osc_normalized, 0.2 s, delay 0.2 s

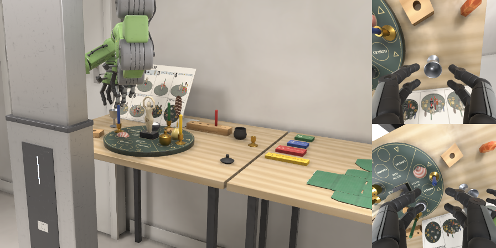R 389 98 186, 0 1 -100, 34 94 1, 47, tips 18 -33 147, 18 30 147, -18 29 146, -18 -29 146. L 478 226 112, 0 0 -100, 17 99 0, 57, tips 18 37 146, 18 -37 147, -18 -37 146, -18 37 146. Base. Camera -1071 -1048 563, 84 48 -27, 50 -87 1

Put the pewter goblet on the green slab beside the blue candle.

[0.176, -0.285, -0.017, 0.000, 0.000, 0.000, 0.05, 0.000, 0.000, 0.000, 0.000, 0.000, 0.000, 0.000, 0.000, 0.000, 0.000, -0.007, 0.002, 0.001, 0.005, -0.004, 0.000, 0.000, 0.000, 0.09, 0.000, 0.000, 0.000, 0.000, 0.000, 0.000, 0.000, 0.000, 0.000, 0.000, 0.000, 0.000, 0.000, 0.000, 0.000]
